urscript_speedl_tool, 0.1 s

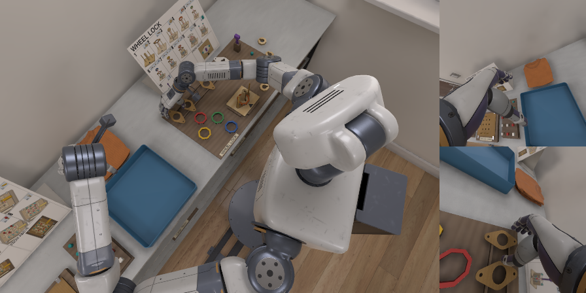R -241 990 531, -2 100 2, -85 0 -53, 71, tips 15 6 124, 21 91 126, 4 92 125, -12 94 122, -28 94 107. L -371 638 179, 0 100 0, 94 0 -35, 96, tips 15 12 123, 21 -106 124, 4 -106 125, -13 -107 122, -28 -104 102. Base. Camera 1880, -3 94 33, 100 3 0

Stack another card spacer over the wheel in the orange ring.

speedl(in_tool([0.001, -0.155, 0.003, -0.03, -0.14, -0.67]), a=5) # right
rq_move(89) # right
set_thumb([0.000, 0.021, 0.001]) # right
set_index([0.000, 0.057, 0.010]) # right
set_middle([0.000, 0.065, 0.003]) # right
set_ring([0.000, 0.013, -0.002]) # right
set_little([0.000, 0.000, 0.000]) # right
speedl(in_tool([0.000, 0.000, 0.000, 0.00, 0.00, 0.00]), a=5) # left
rq_move(0) # left
set_thumb([0.000, 0.000, 0.000]) # left
set_index([0.000, 0.000, 0.000]) # left
set_middle([0.000, 0.000, 0.000]) # left
set_ring([0.000, 0.000, 0.000]) # left
set_little([0.000, 0.000, 0.000]) # left
set_base([0.000, 0.000, 0.00])
